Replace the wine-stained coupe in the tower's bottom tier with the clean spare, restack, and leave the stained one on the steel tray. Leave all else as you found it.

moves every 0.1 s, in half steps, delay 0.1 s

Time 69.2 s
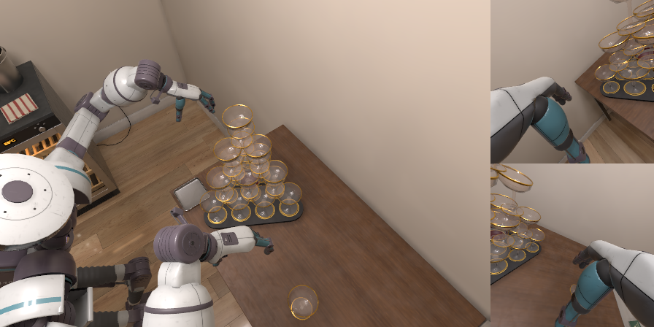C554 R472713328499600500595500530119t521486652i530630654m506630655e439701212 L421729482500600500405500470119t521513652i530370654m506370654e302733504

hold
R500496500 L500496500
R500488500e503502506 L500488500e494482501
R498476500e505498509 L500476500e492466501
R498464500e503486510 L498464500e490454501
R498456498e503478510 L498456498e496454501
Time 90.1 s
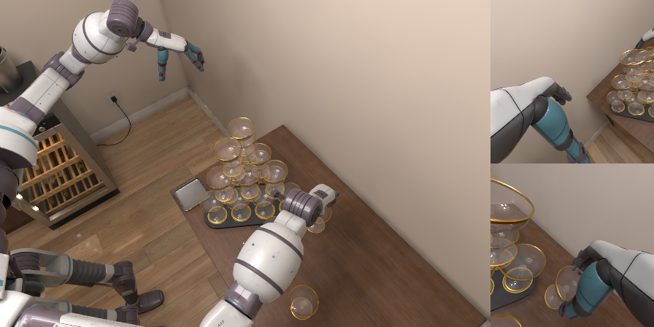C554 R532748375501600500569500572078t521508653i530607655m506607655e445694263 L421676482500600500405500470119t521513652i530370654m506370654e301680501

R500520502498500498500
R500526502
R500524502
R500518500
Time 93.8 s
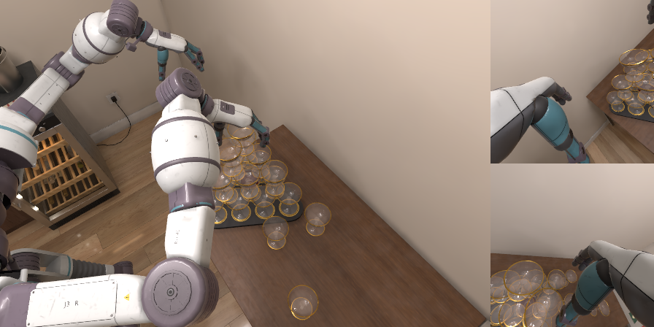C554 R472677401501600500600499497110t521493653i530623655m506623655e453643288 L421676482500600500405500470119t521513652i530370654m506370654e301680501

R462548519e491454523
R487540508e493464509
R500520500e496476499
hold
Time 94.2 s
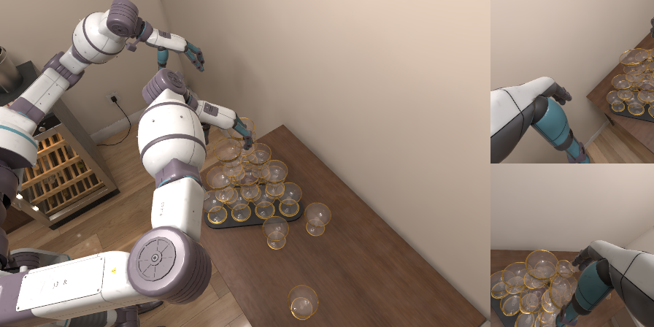C554 R462685406501600499599499489110t521493653i530623655m506623655e451633294 L421676482500600500405500470119t521513652i530370654m506370654e301680501

hold
hold
hold
R498506500e498492500
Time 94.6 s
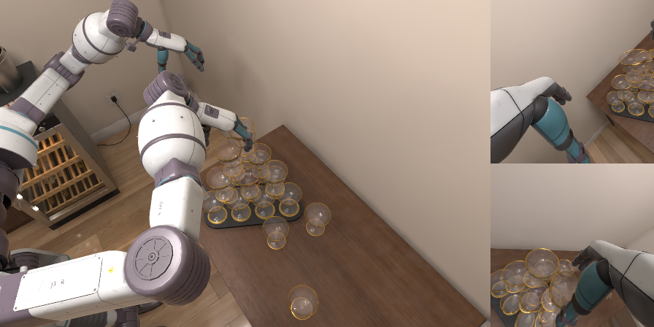C554 R462686405500600499599500489110t521493653i530623655m506623655e451631293 L421676482500600500405500470119t521513652i530370654m506370654e302680501

R498514500e497486496
R498526500e496480499
R498536498e498494502
R498530500e500502502
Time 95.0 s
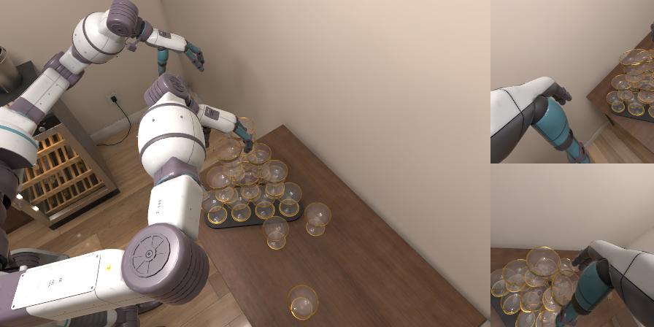C554 R462688405500600499599500489110t521493653i530623655m506623655e450629294 L421676482500600500405500470119t521513652i530370654m506370654e301680501

R500524500
hold
hold
hold
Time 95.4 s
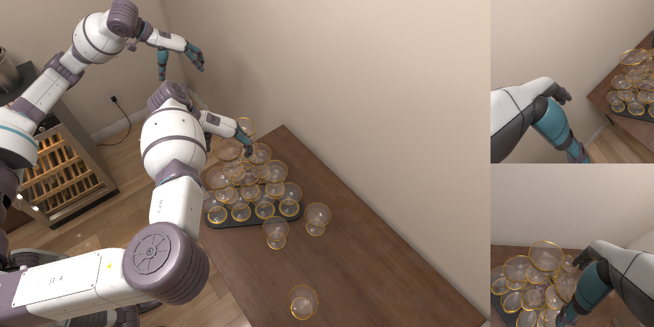C554 R462694405500600499599500489110t521493653i530623655m506623655e451630294 L421676482500600500405500470119t521513652i530370654m506370654e301680501

hold
hold
Rt500503500i500497500m500497500
Rt500507500i500493500m500494500
Rt500509500i500491500m500491500
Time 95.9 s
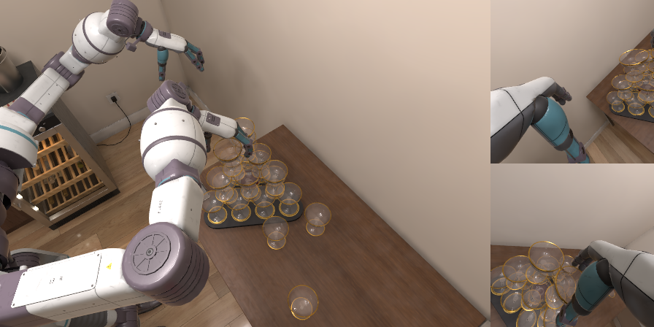C554 R462694405500600499599500489106t522495653i530621655m506621655e451630294 L421676482500600500405500470119t521513652i530370654m506370654e301680501

Rt500510500i500490500m500490500
Rt500510500i500490500m500489500
Rt500511500i500490500m500489500
Rt500505500i500496500m500490500
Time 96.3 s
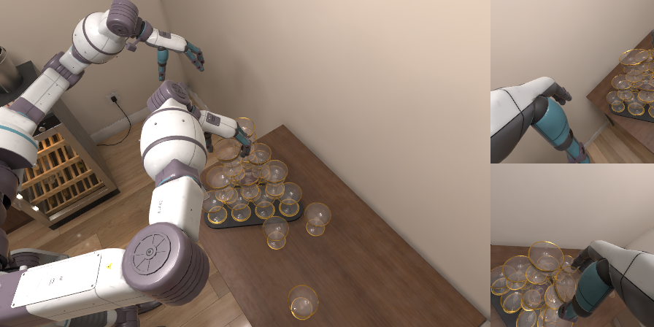C554 R462694405500600499599500489082t522506653i530609655m506608655e451630294 L421676482500600500405500470119t521513652i530370654m506370654e301680501

Rt500502500i500499500m500501499
Rt500508500i500497500m500501499
Rt500512500i500494500m500500499
R500500500m500498500
Rt500512500i500491500m500494500
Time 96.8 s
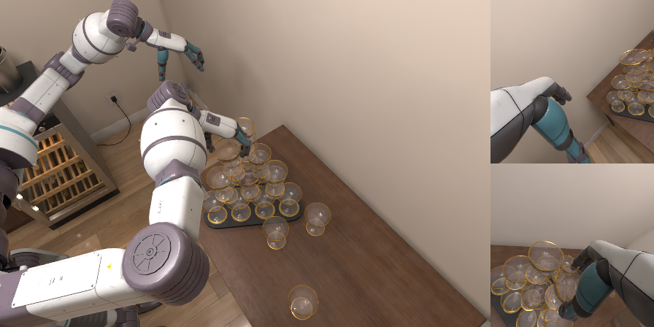C554 R462694405500600499599500489080t521508653i530608655m506608654e451630294 L421676482500600500405500470119t521513652i530370654m506370654e301680501

Ri500490500
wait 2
R499486496
R496472488500496500500
R490466457502488500500
R484470423500480500500
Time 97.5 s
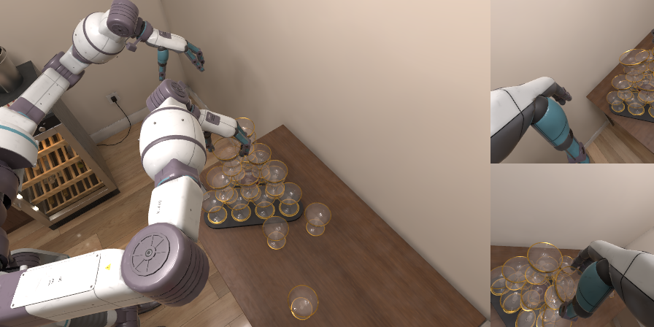C554 R462692404500600499599500490079t521508653i530607655m505607655e450629292 L421676482500600500405500470119t521513652i530370654m506370654e301680501

R480478396500472500500
R479486386500466500500
R477504384500462502500
R477520388498462502500
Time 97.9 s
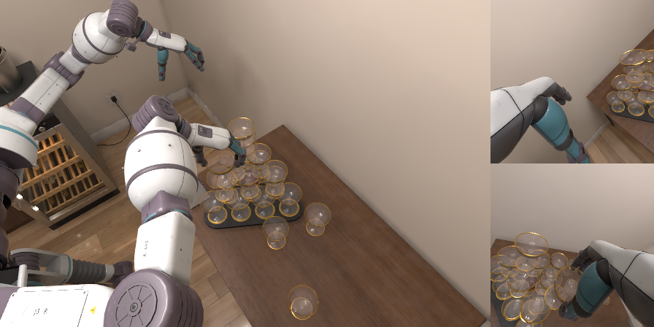C554 R458687386501600500600499508079t521508653i530607655m505607655e450627269 L421676482500600500405500470119t521513652i530370654m506370654e301680501

R481548404498462502500
R485574419498462500500
R490598441498466502500e476558410
R493608461500472502500
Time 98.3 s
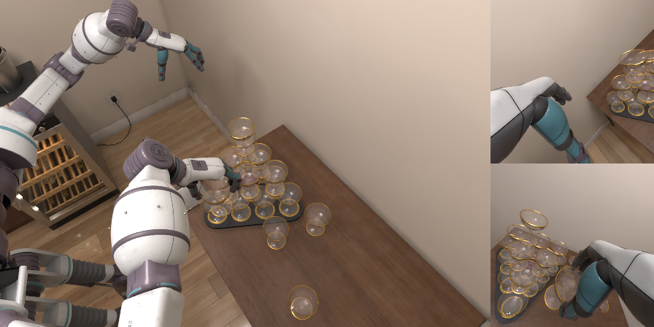C554 R454696366502600499594499534079t521508653i530607655m505607655e445635242 L421676482500600500405500470119t521513652i530370654m506370654e301680501

R497614478500482502500
R498618486500490500500
R499616496e504562497
R500616498e505560505
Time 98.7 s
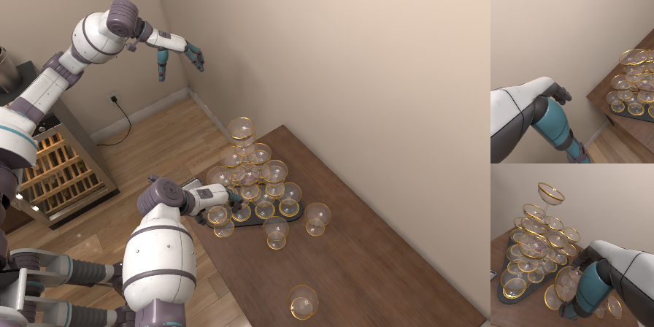C554 R453718360501600499588499548079t521508653i530607655m505607655e443648233 L421676482500600500405500470119t521513652i530370654m506370654e301680501

R500612500e505560509
R502602500t501512500i499491500e503558508
R500578500e501544506
R500550498
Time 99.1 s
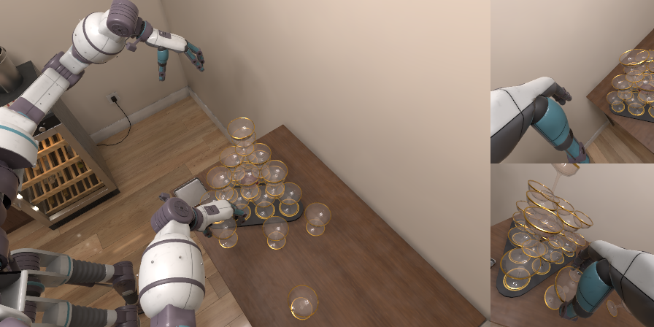C554 R453741360501600499588499548079t521508653i530607655m505607655e444660234 L421676482500600500405500470119t521513652i530370654m506370654e301680501

R500520500
hold
R500500500
hold
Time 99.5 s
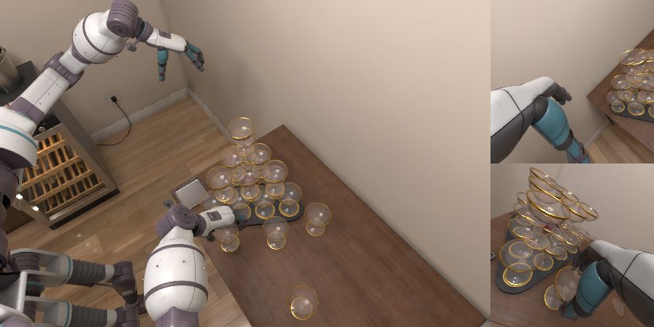C554 R453747360501600500588499548079t522508653i530607655m505606655e443664235 L421676482500600500405500470119t521513652i530370654m506370654e301680501

R500500500
R500502502
R500506502
R500514502
R500522502498500502500
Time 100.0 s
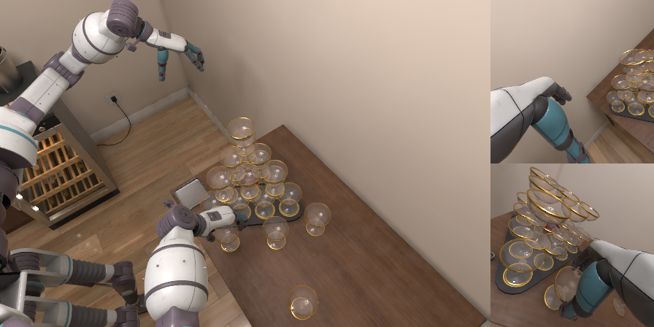C554 R453748360501600500588499548079t522508653i530607655m505606655e444664235 L421676482500600500405500470119t521513652i530370654m506370654e301680501

R500524502
R502518502
R500510500
R500504500
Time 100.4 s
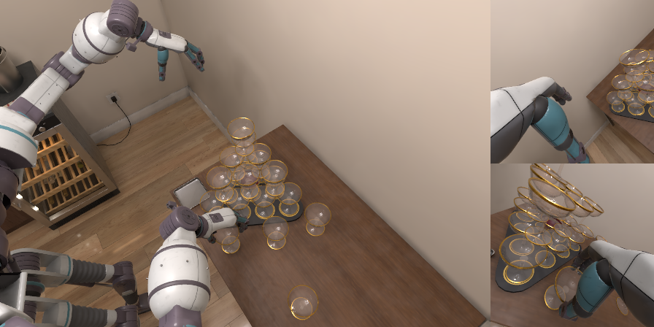C554 R454753361500600499588500548079t522508653i530607655m505606655e444667236 L421676482500600500405500470119t521513652i530370654m506370654e301680501

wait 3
R500500500t500506500i500496500m500498500
R500500500500498500500t500499500i500499500m500499500
Ri500501500m500501500
hold
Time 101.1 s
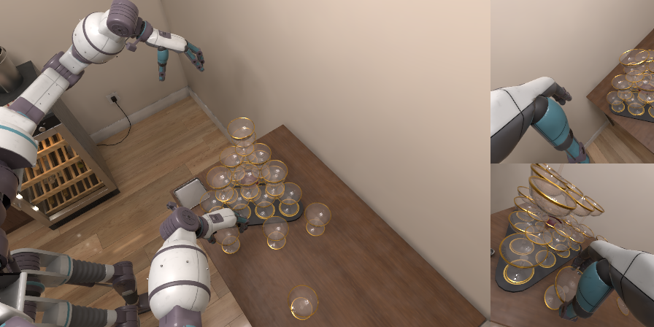C554 R453753361500600499588500548080t522507653i530608655m505607655e444667236 L421676482500600500405500470119t521513652i530370654m506370654e301680501

R500498500t500501500i500501500m500502500
R500496500t500499500i500501500
R500484500t500495500i500505500m500505500
R500466500t500491500i500510500m500509500
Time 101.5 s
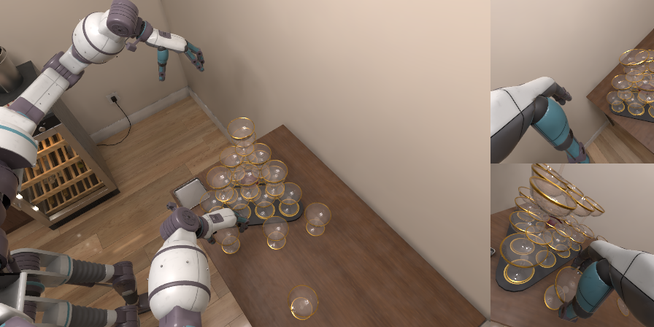C554 R453753361500600499587500549083t522505653i530610655m505609655e444667236 L421676482500600500405500470119t521513652i530370654m506370654e301680501

R498436500t500489500i500511500m500511500
R498410502t500491500i500509500m500510500e501446494
R501390504t500496500i500504500e501434496
R501384510500498500500e500432498
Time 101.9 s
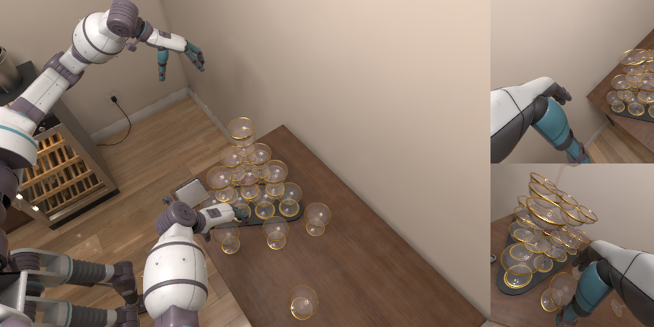C554 R453741361501600499587500549108t522493653i530622655m505620655e444661235 L421676482500600500405500470119t521513652i530370654m506370654e301680501

R502384516500492500500e498434502
R505384524498488500500e500432502
R508390531498482502500e500438514
R512392543500480500500m501500500e502442518
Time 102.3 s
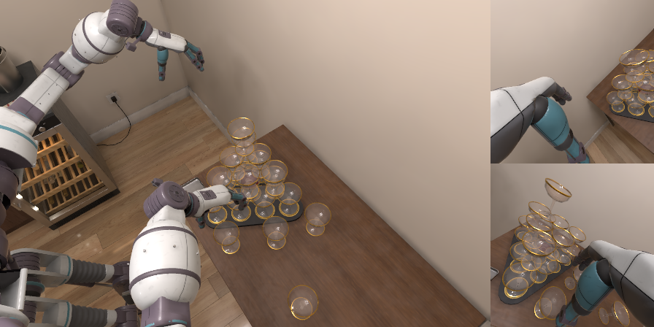C554 R454718364501600499585500553110t522492653i530623655m505623655e443647235 L421676482500600500405500470119t521513652i530370654m506370654e301680501

R517396554500478500500e506446531
R519408566500476502500e510452545
R523414580500476502500
R524426588502474500500
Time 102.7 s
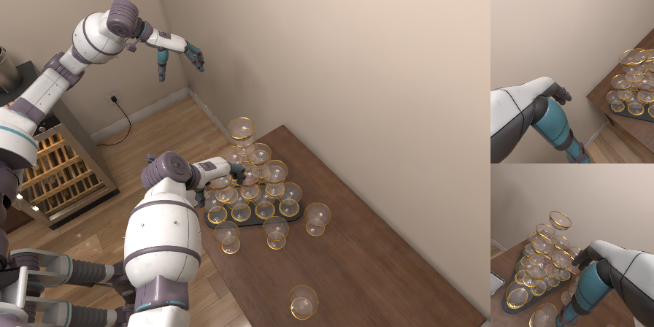C554 R457697374501600499576500565110t522493653i530623655m506623655e445636241 L421676482500600500405500470119t521513652i530370654m506370654e301680501

R527444595500474500500
R530452603502474500500
R530460607502476500500
R530464607502478500500
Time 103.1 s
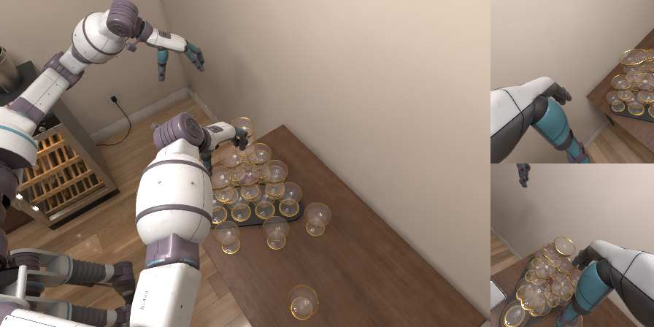C554 R461685390500600498565501576110t522493653i530623655m506623655e448631257 L421676482500600500405500470119t521513652i530370654m506370654e301680501

R532468607502478500500e511492597
R532476607502480500500
R529504595502484498500
R522536578502488498500
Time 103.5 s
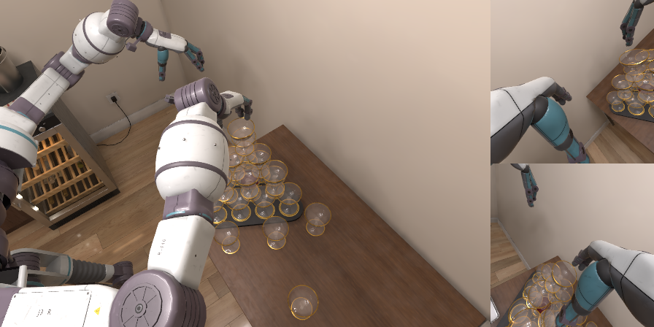C554 R468678415500600499550501587110t522493653i530623655m506623655e451629277 L421676482500600500405500470119t521513652i530370654m506370654e302680501

R514550545
R508542517502498500500
R502524498
R499510496
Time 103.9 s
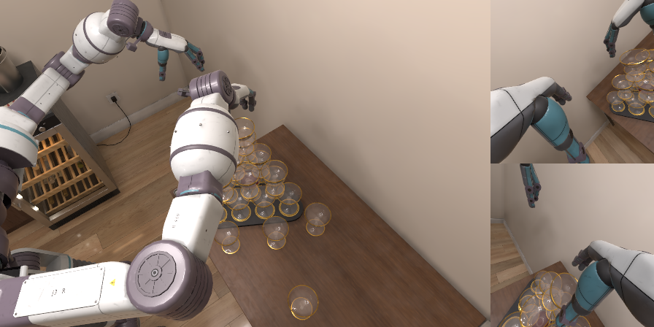C554 R471685426500600499545501589110t522493653i530623655m506623655e452634287 L421676482500600500405500470119t521513652i530370654m506370654e301680501

hold
hold
hold
hold
